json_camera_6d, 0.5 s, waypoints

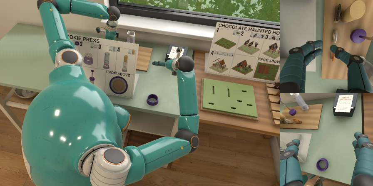R 145 -137 1092, -15 -10 98, 98 15 16, 126, tips 0 -75 146, 12 74 147, -12 74 147. L -177 -258 1263, -18 59 79, 18 -77 62, 17, tips 0 18 146, 12 -17 146, -12 -17 146. Base. Camera 954, 3 -63 -78
{"right": {"position": [0.145, -0.137, 1.092], "rotation": [0.163, -0.984, -0.076, 0.975, 0.149, 0.164], "gripper": 0.126, "thumb": [0.000, -0.075, 0.146], "index": [0.012, 0.074, 0.147], "middle": [-0.012, 0.074, 0.147]}, "left": {"position": [-0.177, -0.258, 1.263], "rotation": [-0.966, -0.256, -0.033, 0.182, -0.766, 0.617], "gripper": 0.017, "thumb": [0.000, 0.018, 0.146], "index": [0.012, -0.017, 0.146], "middle": [-0.012, -0.017, 0.146]}, "base": [0.000, 0.000, 0.000]}

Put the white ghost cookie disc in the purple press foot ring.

{"right": {"position": [0.140, -0.142, 1.094], "rotation": [0.090, -0.993, -0.074, 0.985, 0.078, 0.153], "gripper": 0.126, "thumb": [0.000, -0.075, 0.146], "index": [0.012, 0.074, 0.147], "middle": [-0.012, 0.074, 0.147]}, "left": {"position": [-0.177, -0.258, 1.264], "rotation": [-0.966, -0.256, -0.033, 0.182, -0.766, 0.617], "gripper": 0.017, "thumb": [0.000, 0.018, 0.146], "index": [0.012, -0.017, 0.147], "middle": [-0.012, -0.017, 0.147]}, "base": [0.000, 0.000, 0.000]}
